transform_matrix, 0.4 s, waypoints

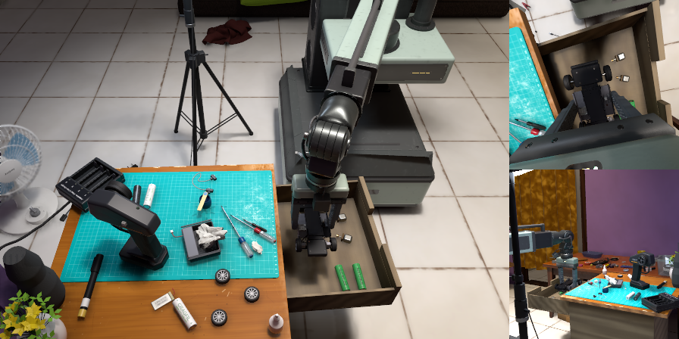R 605 -215 407, 0 0 -100, -2 100 0, 74. Camera 1148 -354 1176, -68 0 -74, 0 100 0
matrix: -1.000 -0.020 0.001 0.605 -0.020 1.000 -0.004 -0.215 -0.001 -0.004 -1.000 0.407; gripper: 0.074

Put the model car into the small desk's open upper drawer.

matrix: -1.000 -0.021 0.000 0.606 -0.021 1.000 -0.003 -0.215 0.000 -0.003 -1.000 0.359; gripper: 0.068
